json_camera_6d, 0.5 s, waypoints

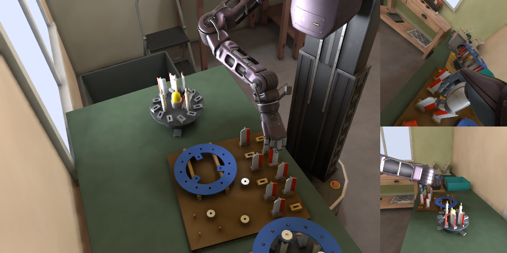R 264 56 1115, 9 68 73, 23 70 -68, 15, tips 13 26 105, 20 53 106, 5 53 105, -8 33 55, -18 33 50. Base. Camera 1853, -9 -68 -73
{"arm": {"position": [0.264, 0.056, 1.115], "rotation": [0.969, -0.228, 0.098, 0.233, 0.698, -0.677], "gripper": 0.015, "thumb": [0.013, 0.026, 0.105], "index": [0.020, 0.053, 0.106], "middle": [0.005, 0.053, 0.105], "ring": [-0.008, 0.033, 0.055], "little": [-0.018, 0.033, 0.050]}, "base": [0.000, 0.000, 0.000]}

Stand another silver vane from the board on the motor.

{"arm": {"position": [0.267, 0.077, 1.140], "rotation": [0.969, -0.228, 0.098, 0.233, 0.698, -0.677], "gripper": 0.015, "thumb": [0.012, 0.025, 0.104], "index": [0.020, 0.053, 0.106], "middle": [0.005, 0.053, 0.105], "ring": [-0.008, 0.033, 0.055], "little": [-0.018, 0.034, 0.049]}, "base": [0.000, 0.000, 0.000]}
